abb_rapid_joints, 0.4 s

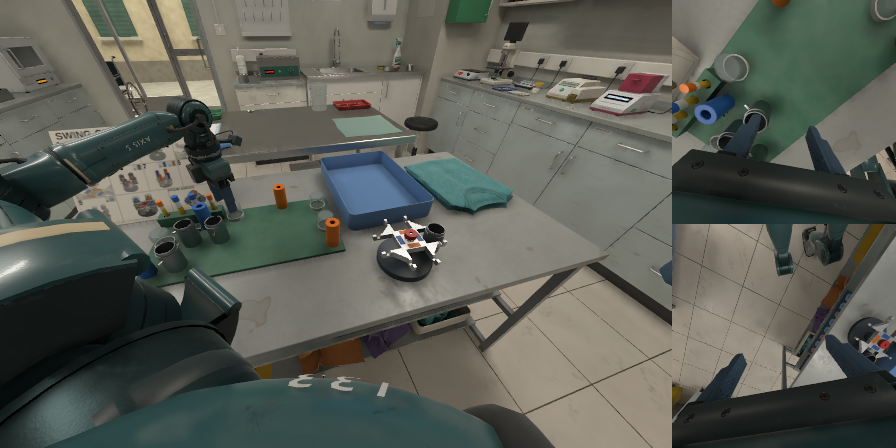R joints 136 46 -106 109 -55 97 -119, 370 -190 332, 0 0 -100, 0 100 0, 110. L joints 108 98 -100 98 -91 98 -8, 324 557 155, 0 -1 -100, -14 -99 1, 64. Torso joints 315. Base. Head 35 41. Camera 98 48 491, 62 43 -66, 57 -82 0
T_ROB_R: MoveAbsJ [136.3,46.5,-106.2,109.4,-54.6,97.3,-119.4], vmax, fine, tool0;
T_ROB_R: g_MoveTo 110.0;
T_ROB_L: MoveAbsJ [108.2,98.4,-99.7,98.4,-91.1,98.4,-7.8], vmax, fine, tool0;
T_ROB_L: g_MoveTo 63.7;
Set_torso [314.9];
Set_base [0.0,0.0,0.0];
Set_head [35.0,40.9];

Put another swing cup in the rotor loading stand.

T_ROB_R: MoveAbsJ [136.3,46.5,-106.3,109.4,-54.7,97.3,-119.4], vmax, fine, tool0;
T_ROB_L: MoveAbsJ [110.3,103.1,-105.2,92.9,-94.2,94.8,-17.7], vmax, fine, tool0;
Set_head [34.9,40.9];
